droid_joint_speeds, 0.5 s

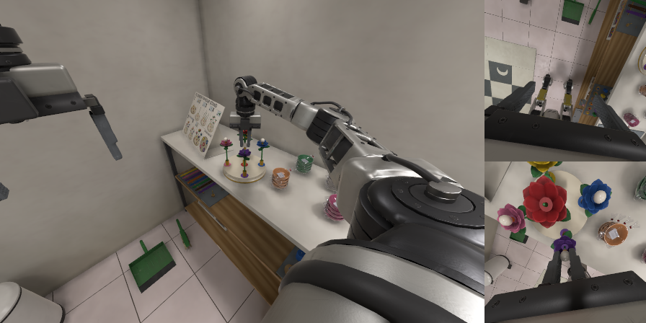R joints 80 60 -66 66 -101 102 51, 496 -472 196, 0 0 -100, -74 -68 0, 16. L joints 125 9 -95 80 124 -96 71, 404 -14 370, 0 0 -100, 0 -100 0, 110. Torso joints 414. Base. Head -45 35. Camera 102 -62 505, 58 -58 -57, -71 -71 0

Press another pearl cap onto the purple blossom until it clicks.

[-0.04, 0.00, -0.01, 0.00, 0.00, -0.05, 0.00, 1.00, 0.00, 0.00, 0.00, 0.00, 0.00, 0.00, 0.00, 0.00, 0.000, 0.000, 0.000, 0.000, 0.00, 0.00]
